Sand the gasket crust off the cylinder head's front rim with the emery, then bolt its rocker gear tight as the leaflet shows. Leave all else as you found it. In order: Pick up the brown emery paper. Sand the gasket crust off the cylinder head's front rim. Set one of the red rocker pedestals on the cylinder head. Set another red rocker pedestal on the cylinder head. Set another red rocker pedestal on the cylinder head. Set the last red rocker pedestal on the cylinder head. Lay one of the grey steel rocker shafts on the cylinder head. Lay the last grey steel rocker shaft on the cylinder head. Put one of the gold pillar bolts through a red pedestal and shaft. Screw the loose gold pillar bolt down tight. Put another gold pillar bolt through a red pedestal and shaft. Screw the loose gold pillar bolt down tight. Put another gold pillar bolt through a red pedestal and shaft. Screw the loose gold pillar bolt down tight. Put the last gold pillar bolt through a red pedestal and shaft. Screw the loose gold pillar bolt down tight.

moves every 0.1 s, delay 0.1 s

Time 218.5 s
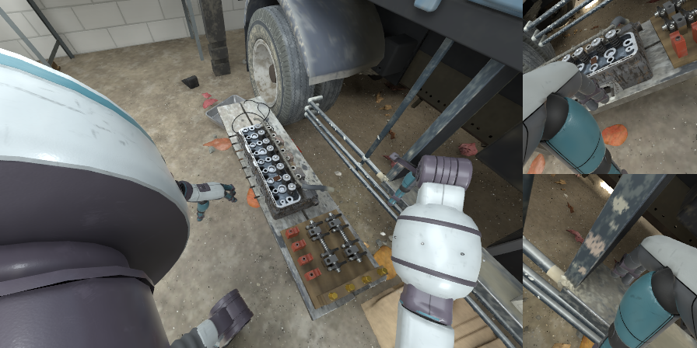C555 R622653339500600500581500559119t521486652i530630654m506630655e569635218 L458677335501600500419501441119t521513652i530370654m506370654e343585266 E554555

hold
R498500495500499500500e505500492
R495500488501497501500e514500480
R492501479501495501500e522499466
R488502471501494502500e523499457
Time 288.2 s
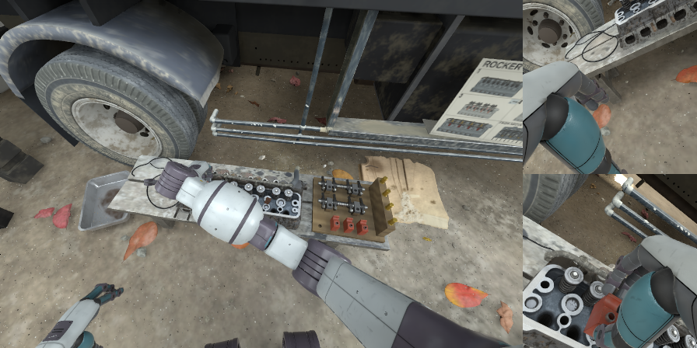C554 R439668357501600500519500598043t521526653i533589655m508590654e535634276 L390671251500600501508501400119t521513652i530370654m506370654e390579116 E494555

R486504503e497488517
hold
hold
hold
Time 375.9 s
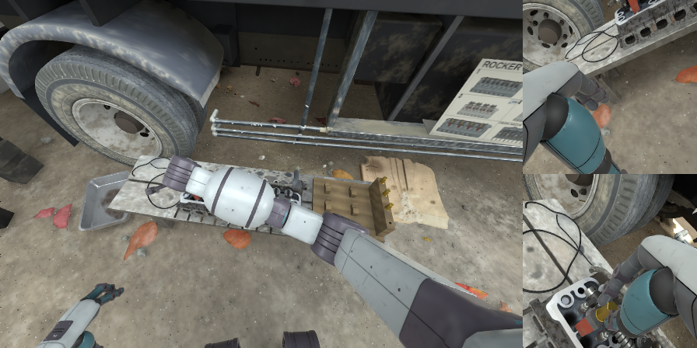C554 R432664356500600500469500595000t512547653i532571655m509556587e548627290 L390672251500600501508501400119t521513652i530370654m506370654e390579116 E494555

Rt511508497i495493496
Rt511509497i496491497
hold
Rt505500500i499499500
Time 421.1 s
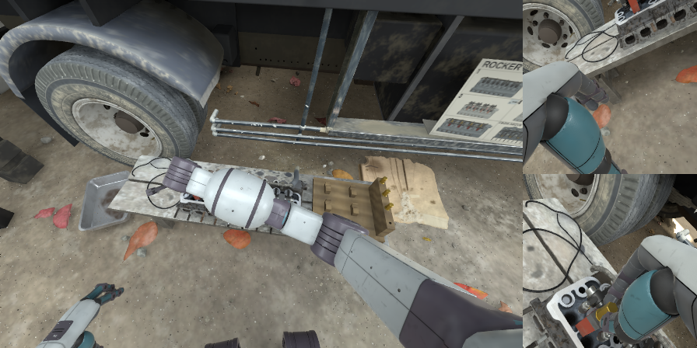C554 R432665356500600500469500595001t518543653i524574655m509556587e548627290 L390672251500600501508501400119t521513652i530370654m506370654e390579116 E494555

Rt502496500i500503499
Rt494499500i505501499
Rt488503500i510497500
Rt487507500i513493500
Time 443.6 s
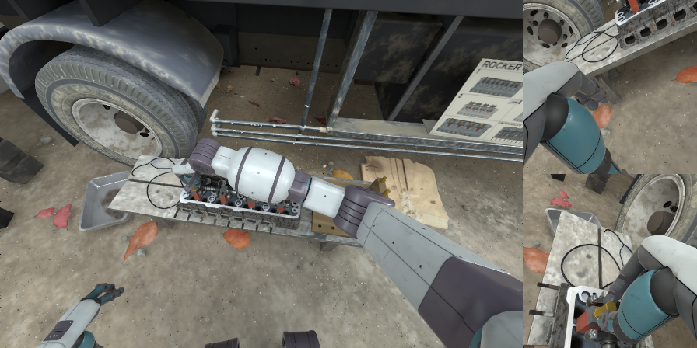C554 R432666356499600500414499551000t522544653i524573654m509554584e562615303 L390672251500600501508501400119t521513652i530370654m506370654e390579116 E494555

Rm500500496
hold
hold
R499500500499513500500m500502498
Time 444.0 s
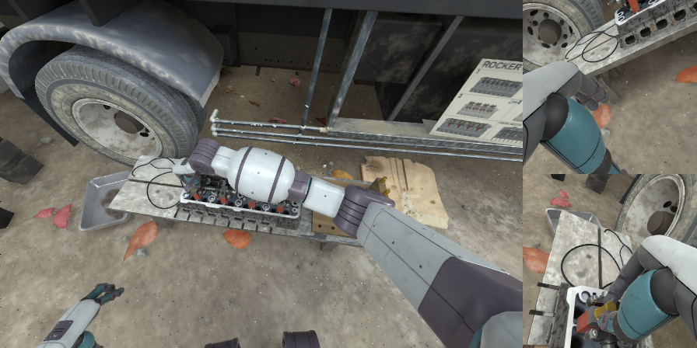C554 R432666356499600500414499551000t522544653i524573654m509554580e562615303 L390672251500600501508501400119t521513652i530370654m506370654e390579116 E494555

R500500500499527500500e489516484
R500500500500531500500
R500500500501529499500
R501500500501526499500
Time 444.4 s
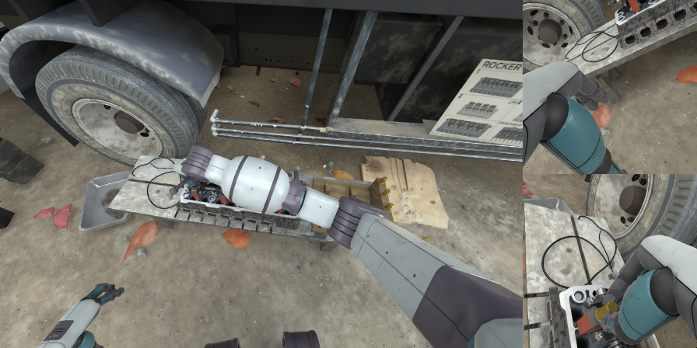C554 R432666356499600499436500577000t517545652i525573654m509556579e559620298 L390672251500600501508501400119t521513652i530370654m506370654e390579116 E494555

R501500501501523499500t512536484
R502499501501520499500e484508491
R502499500500519499500
R503499501500519499500t516536484
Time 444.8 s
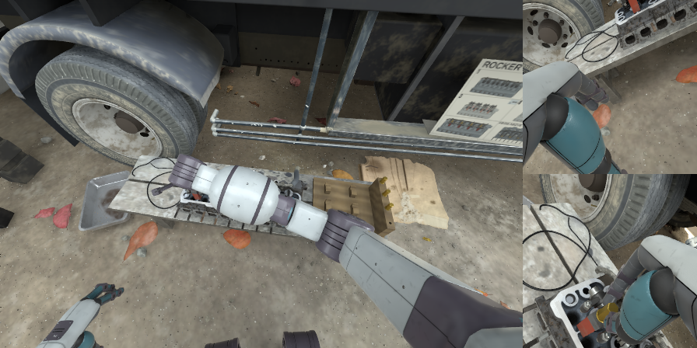C554 R432666356498600499463500593000t513545652i526572654m509556578e551626291 L390672251500600501508501400119t521513652i530370654m506370654e390579116 E494555

R503499500501518498500
R503499500501514498500t518536484
R503499500500510499500
R503499500500507499500t520536484i505467484
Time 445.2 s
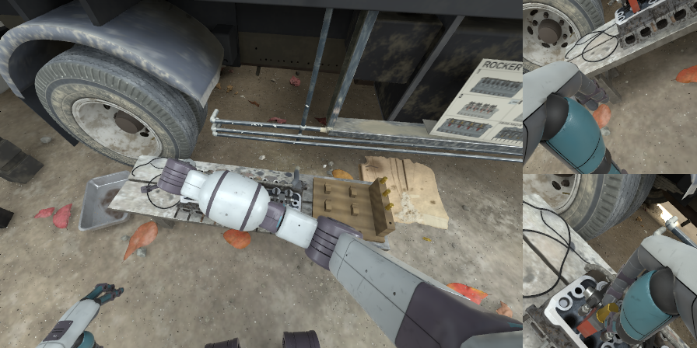C554 R431666356499600500484500599000t513545651i526571654m509556578e544628288 L390672251500600501508501400119t521513652i530370654m506370654e390579116 E494555

R503499500500507499500
R503499500500507499500
R504500500500506499500t521537483i505468484
R504500500500504499500
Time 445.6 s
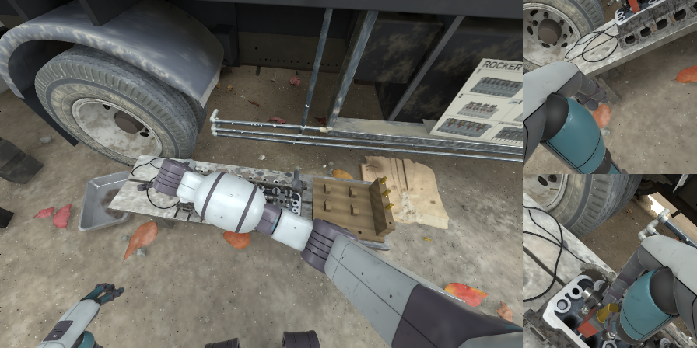C554 R431665356498600500492500600000t512545652i525571654m509556578e541629286 L390672251500600501508501400119t521513652i530370654m506370654e390579116 E494555

Rt522537483
hold
Rt523537483
R500500500500500500500
Rt524537482
hold
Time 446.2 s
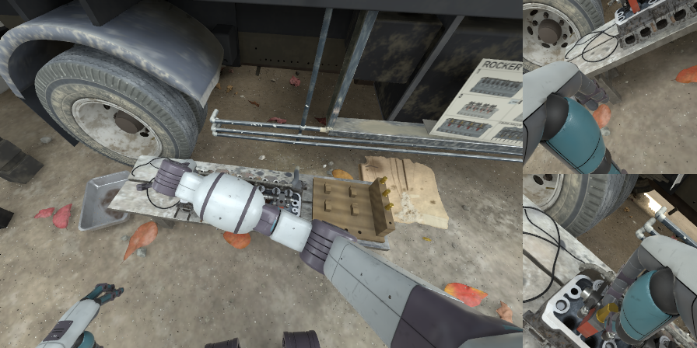C554 R431665356498600500494500600000t513545652i526571654m509556578e541629286 L390672251500600501508501400119t521513652i530370654m506370654e390579116 E494555

Rt525538482
R500500500500500500500
Rt526538481
hold
hold
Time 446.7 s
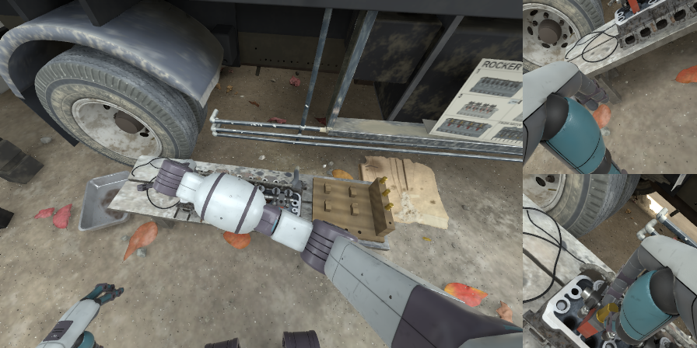C554 R431666356498600500492500600000t513545652i526571654m509556578e541629286 L390672251500600501508501400119t521513652i530370654m506370654e390579116 E494555

Rt523537483
Rt513518494i501485494
Rt500499500i500499500
Ri500501500
hold
Rt502500500i500501500
Rt502499500i500501500
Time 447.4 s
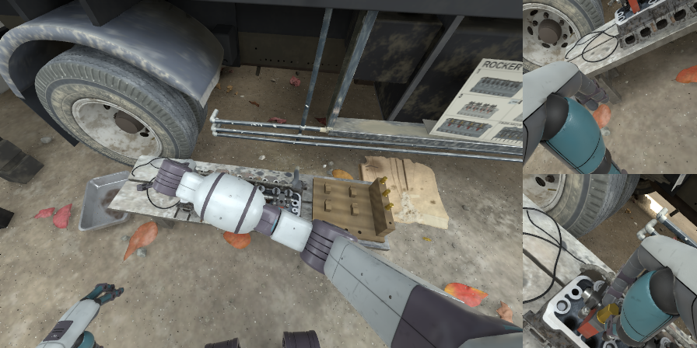C554 R431665356498600500493500600002t511543652i526573654m509556578e541629286 L390672251500600501508501400119t521513652i530370654m506370654e390579116 E494555

Rt503495500i499505500m500500502
Rt507489501i497512500m500499507
Rt510488501i497514500
Rt506494501i497507500m500500507
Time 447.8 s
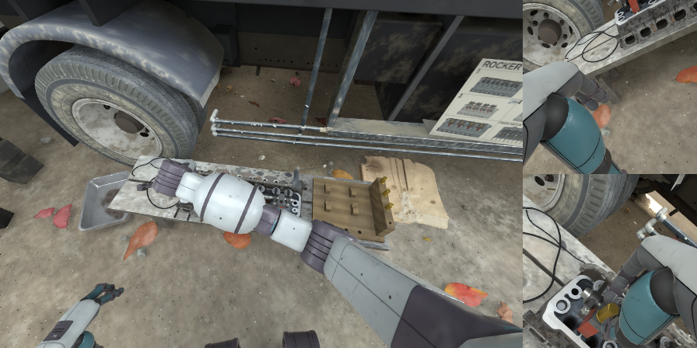C554 R431666356498600500493500600012t516535652i525581654m509555583e541629286 L390672251500600501508501400119t521513652i530370654m506370654e390579116 E494555

Ri499500500m500500507
Rt500502500m500500507
Ri500497500m500500503
Rm500500502
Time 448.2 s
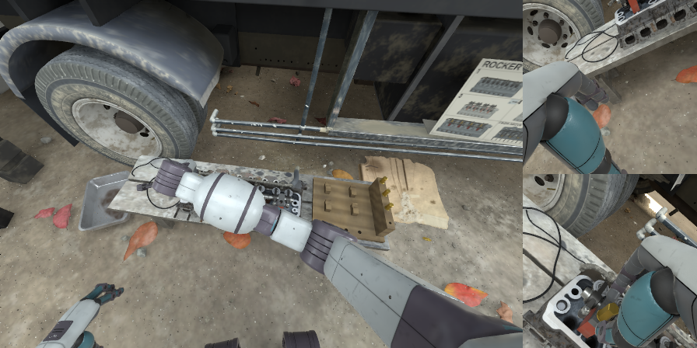C554 R431666356498600500493500600017t521532653i523584654m509555591e541629286 L390672251500600501508501400119t521513652i530370654m506370654e390579116 E494555

Rm500500501
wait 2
R501491500500502499500
R505482500499502498500
R514477499500503499500
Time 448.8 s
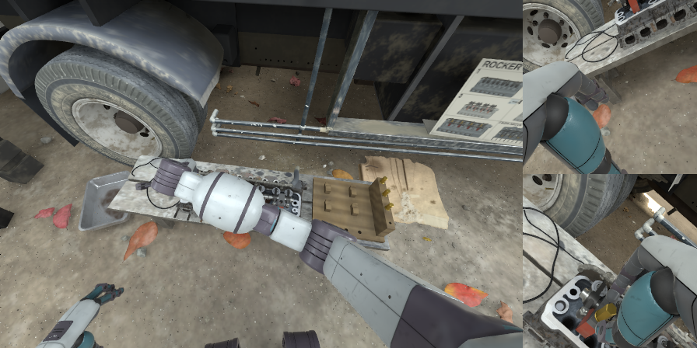C554 R431663356499600500495500600016t521533653i523583654m509555592e540629286 L390672251500600501508501400119t521513652i530370654m506370654e390579116 E494555

R526480497500503499500
R540488495500505500500e531505497
R549495495500506500500e539506494
R555500494500507499500e542507490
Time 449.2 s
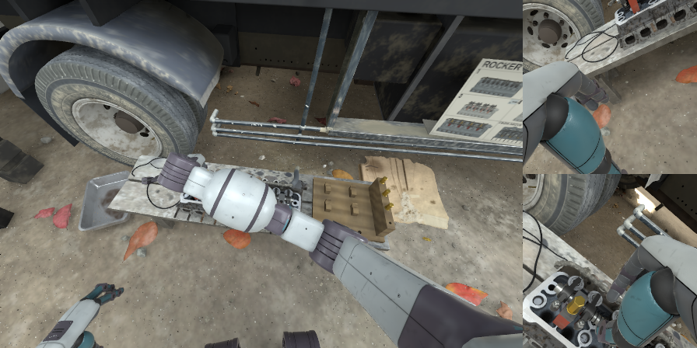C554 R444656354499600500500500600016t521533653i523583654m509555592e547629286 L390672251500600501508501400119t521513652i530370654m506370654e390579116 E494555

R555499494500507499500e541507487
R555499494500507499500e542505486
R555500494500506499500e542503486
R555500494500507499500e542502486
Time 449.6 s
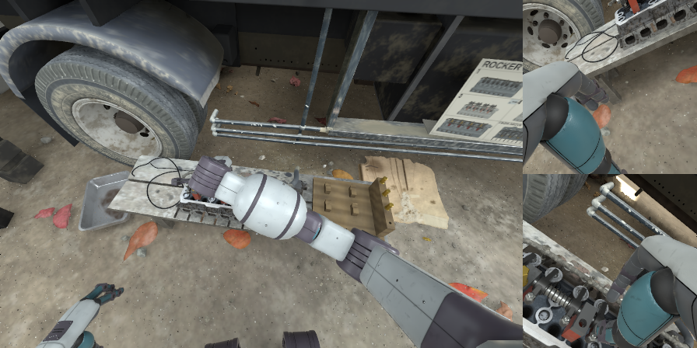C554 R467656351499600501510499600016t521533653i523583654m509555592e565632280 L390672251500600501508501400119t521513652i530370654m506370654e390579116 E494555

R555500494500507499500e541501484
R555499495500507499500e541498484
R555500494500507499500e541496483
R555500494500507499500e541495482
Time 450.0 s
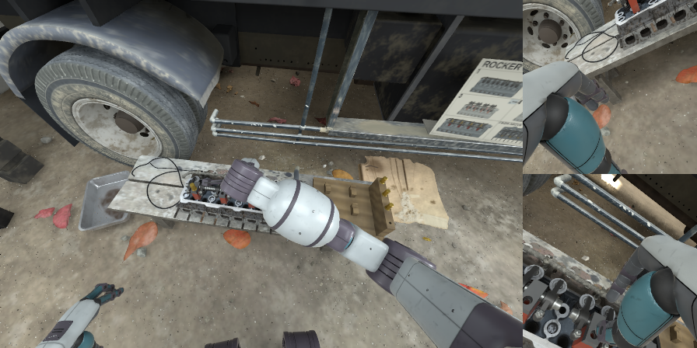C554 R490656349500600502520498598016t521533653i523583654m509555592e583633273 L390671251500600501508501400119t521513652i530370654m506370654e390579116 E494555

R554500494500506499500e540494481
R554499494500506499500e540492481
R555499494500507499500e540490480
R555499494500507499500e540488479
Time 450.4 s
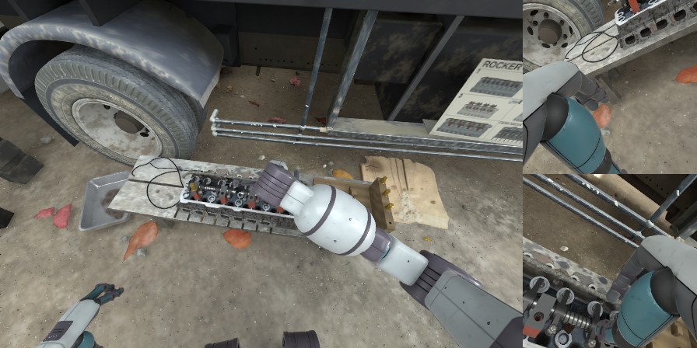C554 R513655345501600502528498596016t521533653i523583654m509555592e600630264 L390671251500600501508501400119t521513652i530370654m506370654e390579116 E494555

R554499494500507499500e539486479
R554499494500507499500e539483478
R555499494500507499500e539481478
R555499494500506499500e539479477
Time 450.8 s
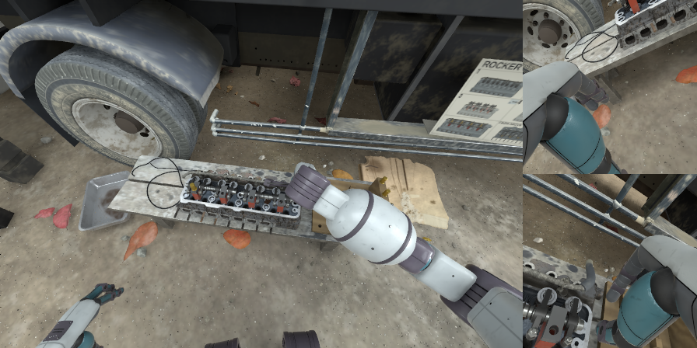C554 R536655343501600502538498592016t521533653i523583654m509555592e617624254 L390672251500600501508501400119t521513652i530370654m506370654e390579116 E494555

R554499494501506499500e538477477
R554499495501507499500e537475477
R554499494500507499500e536472477
R555499494500507499500e535470477
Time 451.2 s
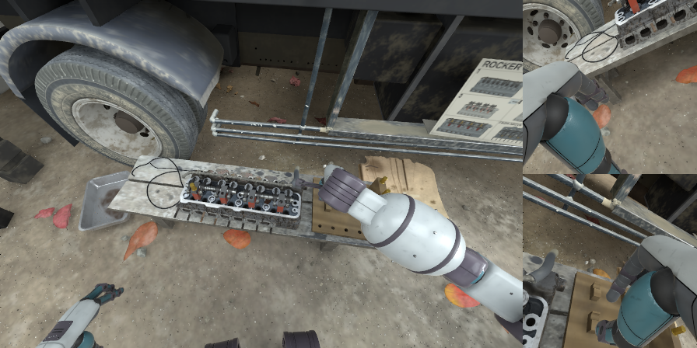C554 R558655340502600503547496588016t521533653i523583654m509555592e634614244 L390671251500600501508501400119t521513652i530370654m506370654e390579116 E494555

R555499494501507499500e534467477
R554499494500506499500e533465478
R554498495500506499500e532462480
R554499495500507500500e530459481
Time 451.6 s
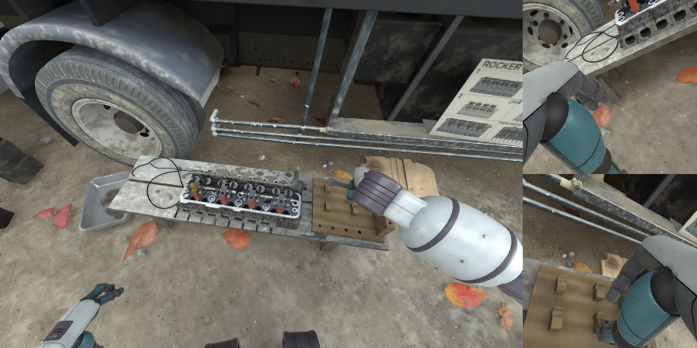C554 R581654337503600503555496584016t521533653i523583654m509555592e648601234 L390672251500600501508501400119t521513652i530370654m506370654e390579116 E494555

R555499494501507500500e528456482
R555499494501507499500e526454484
R554501494500506499500e524452488
R552507496500505499500e519456491
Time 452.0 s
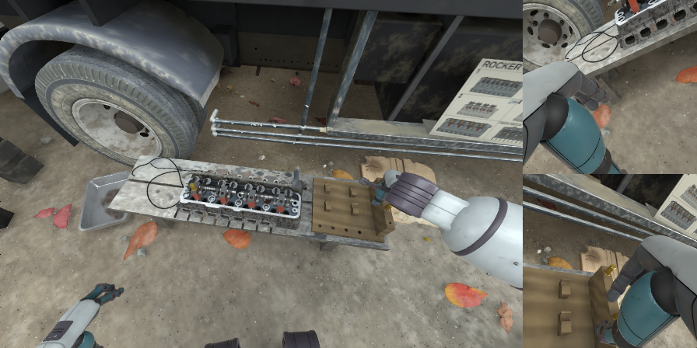C554 R604654334504600503563495578016t521533653i523583654m509555592e660582226 L390671251500600501508501400119t521513652i530370654m506370654e390579116 E494555

R549515498500504499500e514465493
R540522499e508479494
R531524500e503492495
R522519501e501498496
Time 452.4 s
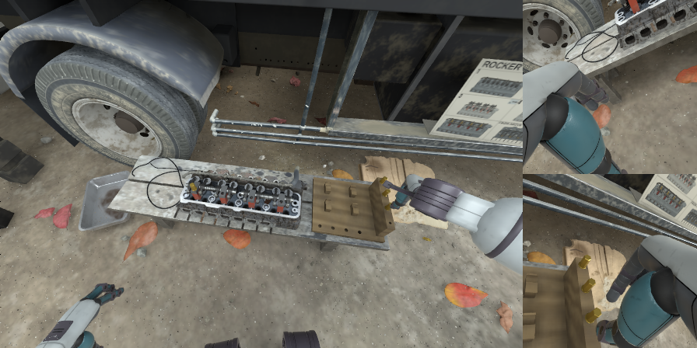C554 R623661333505600503566495575016t521533653i523583654m509555592e666567223 L390672251500600501508501400119t521513652i530370654m506370654e390579116 E494555

R515514501e500500497
R508507501
hold
hold
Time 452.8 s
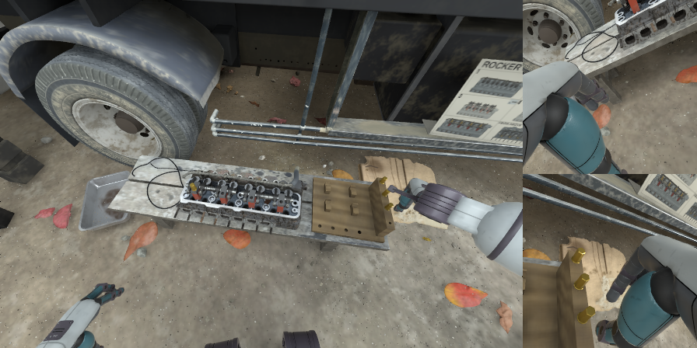C554 R628667333505600503566495575016t521533653i523583654m509555592e666567222 L390672251500600501508501400119t521513652i530370654m506370654e390579116 E494555

hold
R499508502t500502500i500498500
R499516504501500501500
R499523506t502514497i502486497m500500498
R499525507t500501500i500499500m500500501
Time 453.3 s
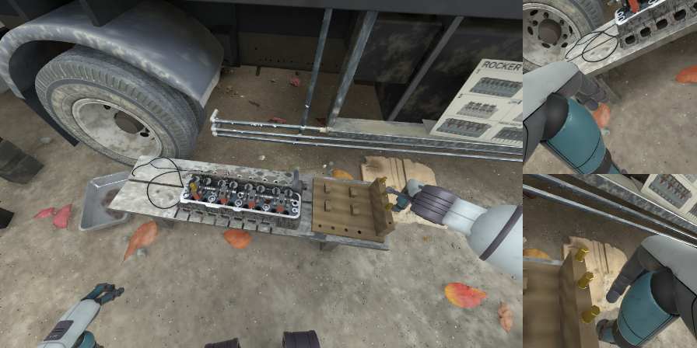C554 R628671334504600503566495575013t521534653i523582654m509555592e665571221 L390672251500600501508501400119t521513652i530370654m506370654e390579116 E494555

R498522507t501505499i501496499m499500500
R499517505501500501500t501512497i502489497m500500497
R500509502t501513497i502487497
R500503500t500508498i501492498m500500496
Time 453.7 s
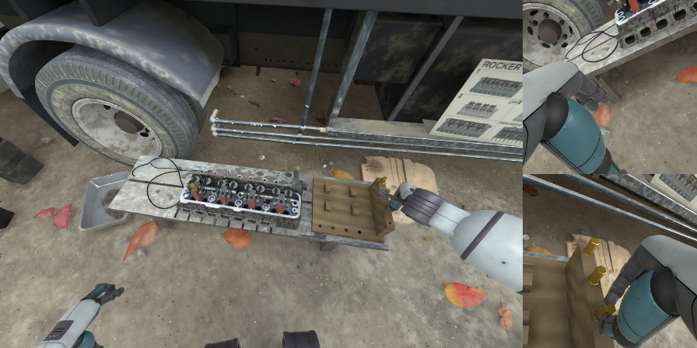C554 R628679337503600504566495575002t522542651i525574653m509555590e660582220 L390672251500600501508501400119t521513652i530370654m506370654e390579116 E494555

Rt500503500i500498500m500500496
Rt500505499i500495499m500500496
Rt502514495i502487495m500500496
Rt502515495i503485495m500500497
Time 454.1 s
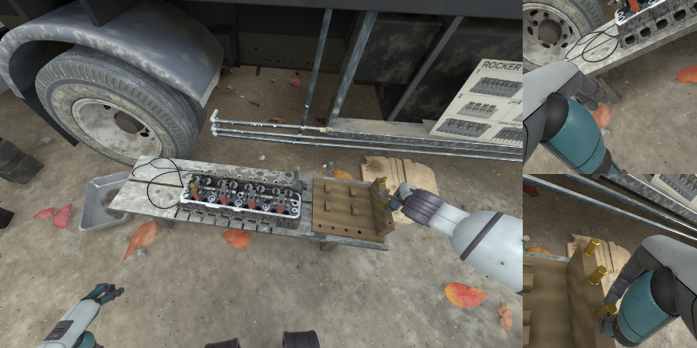C554 R628679337503600504566495575002t522542652i524574654m509555585e660582220 L390672251500600501508501400119t521513652i530370654m506370654e390579117 E494555

Rt502518494i503483494
Rt502518494i503482494
Rt502519494
R500500500t502520494i503481493
R500494500t503521493i504479492e504493503
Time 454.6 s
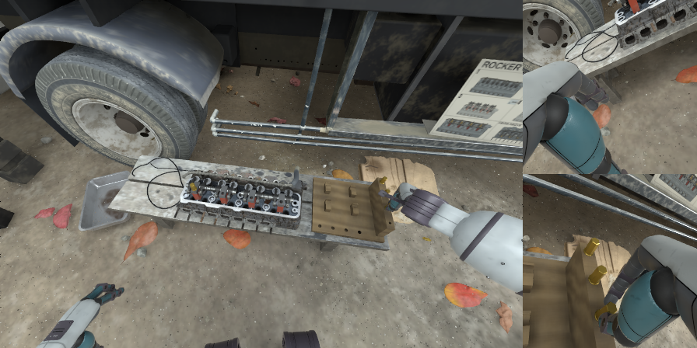C554 R628679337503600505566495575001t522543652i525573654m509555583e660582220 L390672251500600501508501400119t521513652i530370654m506370654e390579117 E494555

R500486500t503523492i504478491m500500499e507486504
R500475500t503524492i503477491e509478505
R500466500t504524491i502476490e511470506
R499456500t505525491i503475490e514460509
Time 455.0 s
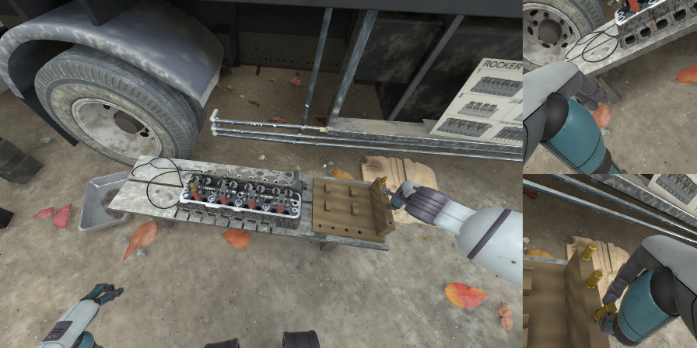C554 R628673336503600504566495575000t521543652i526573654m509555582e663576221 L390671251500600501508501400119t521513652i530370654m506370654e390579116 E494555

R499450500e515451512
R495448500t506527490i505473489m500501499e514446514
R488449500e510447519
R475456498t507529488i504472487
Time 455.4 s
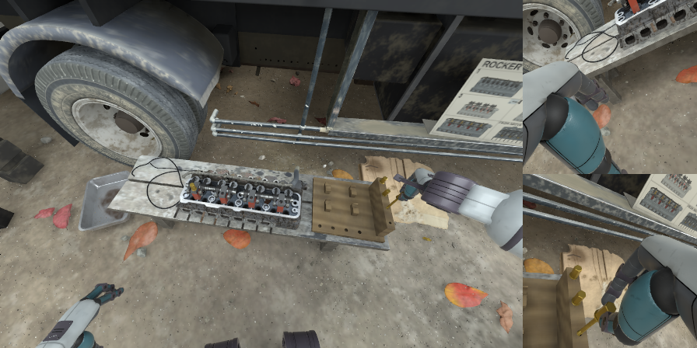C554 R627654337503600505566494575000t520543652i526573654m509555582e669557225 L390671251500600501508501400119t521513652i530370654m506370654e390579116 E494555

R464464498499499500500
R456477499499496500500t507531487i506471486m500500499
R452488502499493500500
R448496504499491500500t507532486i506469485
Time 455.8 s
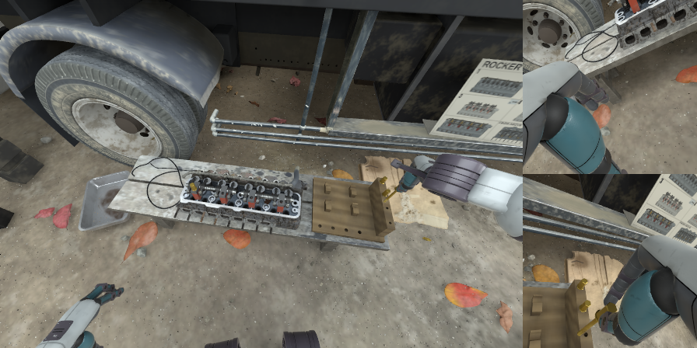C554 R614639336503600505564494576000t521543652i524573654m509556581e669557228 L390672251500600501508501400119t521513652i530370654m506370654e390579116 E494555

R446499505500490500500
R446500504500489500500t507534485i506468485m500500499e478547516
R447500504500489500500e477542518
R447500505500489500500i506467484m500500499e476540520
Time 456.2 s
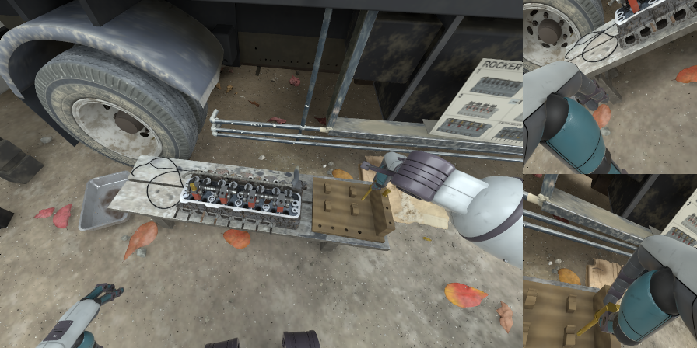C554 R591638338503600504553495585000t521543652i525572654m509556580e660580233 L390671251500600501508501400119t521513652i530370654m506370654e390579116 E494555

R446501504500489501500e473539521
R446500504500489501500e472536522
R447500504500489501500e471533523
R447500505500489500500e470530525
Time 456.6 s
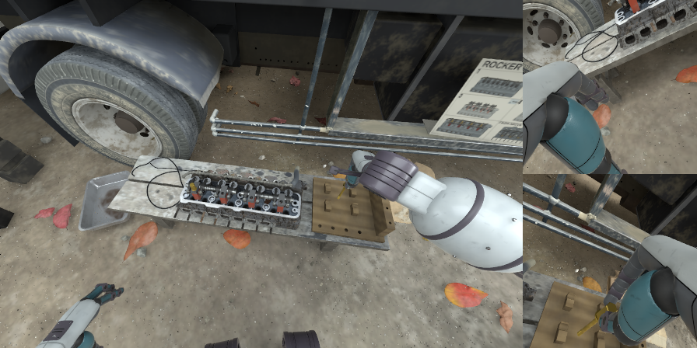C554 R569638341502600505539495592000t521543652i524572654m509556579e649597242 L390672251500600501508501400119t521513652i530370654m506370654e390579116 E494555

R447500505500489500500t508534485m500500499e468528525
R447500505500489501500e466526524
R447501504500490501500e466523525
R447500504500489500500e466521526
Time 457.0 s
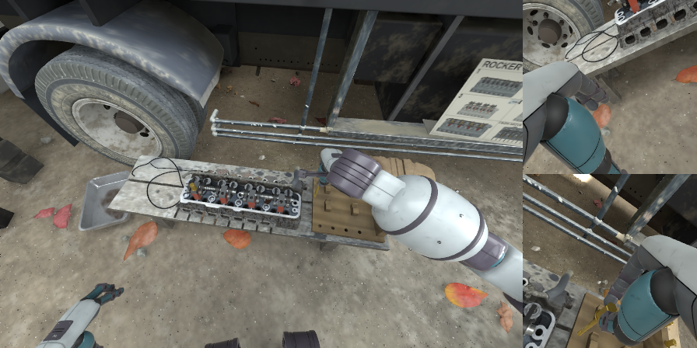C554 R547638343502600505524495597000t521543652i524572654m509556579e636609253 L390672251500600501508501400119t521513652i530370654m506370654e390579116 E494555

R446500505500489500500e465519525
R447500505500489501500e465517524
R447499504500489501500e465514524
R447500504500489501500e464512524
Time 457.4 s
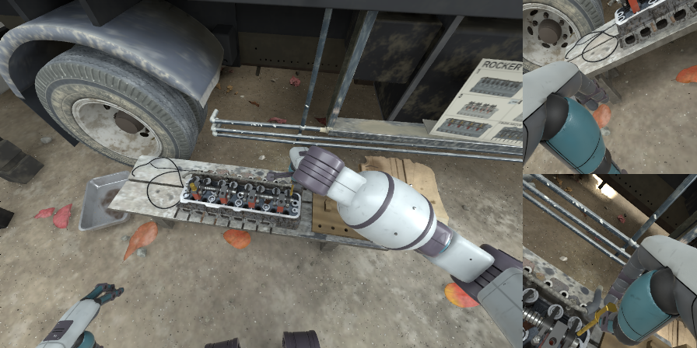C554 R524638345501600505508495600000t521543652i524572654m509556578e621617265 L390672251500600501508501400119t521513652i530370654m506370654e390579116 E494555

R446500504500489501500e463510523
R447500504500489501500e463509522
R447499505500489501500e463507522
R447500505500489500500e463505521
